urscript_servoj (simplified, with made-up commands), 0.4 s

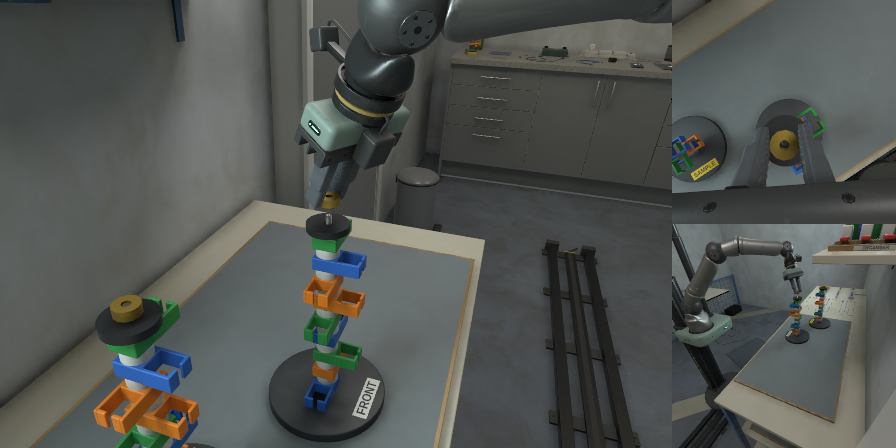R joints -19 37 16 61 -33 73 68, 667 242 337, 37 -21 -91, -50 -87 0, 25. Torso joints 573. Base. Camera 496 734 566, 27 -84 -46, -95 -32 2
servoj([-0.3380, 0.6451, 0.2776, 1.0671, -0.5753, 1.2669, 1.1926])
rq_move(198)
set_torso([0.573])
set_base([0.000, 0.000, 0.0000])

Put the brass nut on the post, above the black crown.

servoj([-0.3361, 0.6443, 0.2725, 1.1045, -0.5781, 1.2331, 1.2076])
rq_move(255)
set_base([0.000, 0.000, 0.0001])
